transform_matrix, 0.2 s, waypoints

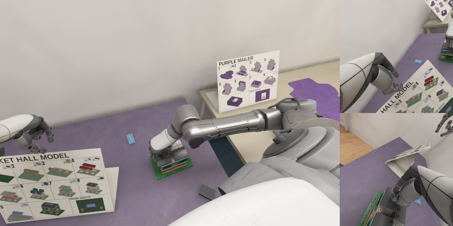R 398 -179 140, 0 -1 -100, 25 97 -1, 0, tips 17 40 133, 18 60 134, 7 47 79, -11 43 70. L 539 141 343, 0 -1 -100, -76 65 -1, 10, tips 15 -32 135, 16 -69 135, 7 -47 80, -11 -43 72. Base. Camera 121 -42 778, 55 -36 -75, -54 -84 0
right matrix: -0.968 0.251 -0.001 0.398 0.251 0.968 -0.007 -0.179 -0.001 -0.007 -1.000 0.140; gripper: 0.000; thumb: 0.017 0.040 0.133; index: 0.018 0.060 0.134; middle: 0.007 0.047 0.079; ring: -0.011 0.043 0.070
left matrix: -0.649 -0.761 0.002 0.539 -0.761 0.649 -0.006 0.141 0.004 -0.006 -1.000 0.343; gripper: 0.010; thumb: 0.015 -0.032 0.135; index: 0.016 -0.069 0.135; middle: 0.007 -0.047 0.080; ring: -0.011 -0.043 0.072
base: 0.000 0.000 0.000

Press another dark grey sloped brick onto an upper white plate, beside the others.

right matrix: -0.968 0.252 -0.005 0.398 0.252 0.968 -0.017 -0.179 0.000 -0.018 -1.000 0.136; gripper: 0.005; thumb: 0.016 0.035 0.134; index: 0.017 0.066 0.135; middle: 0.006 0.047 0.081; ring: -0.011 0.043 0.071
left matrix: -0.646 -0.763 0.000 0.539 -0.763 0.646 0.006 0.141 -0.004 0.004 -1.000 0.343; thumb: 0.016 -0.032 0.135; index: 0.016 -0.069 0.136; middle: 0.007 -0.047 0.079
base: 0.000 0.000 0.001
